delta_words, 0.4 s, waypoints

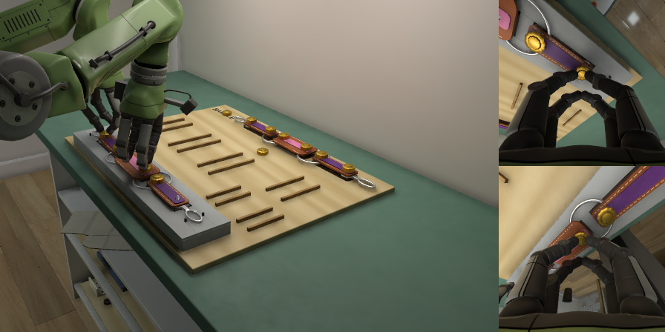R -197 367 796, -20 98 2, -13 0 -99, 9, tips 18 -11 147, 18 13 148, -18 5 146, -18 -5 146. L -295 370 971, 4 99 11, -94 0 34, 9, tips 18 11 147, 18 -14 147, -18 -6 145, -18 5 145. Base. Camera 442, 1 43 90, 100 -2 0

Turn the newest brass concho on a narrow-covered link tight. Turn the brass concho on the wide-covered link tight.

R right 8 down 2 away 13 cw 57 close 9t500513494i500479490m500486493r500514493 L right 10 down 1 near 12 cw 56 close 9t500488495i500517493m500513494r500487494 B500500500
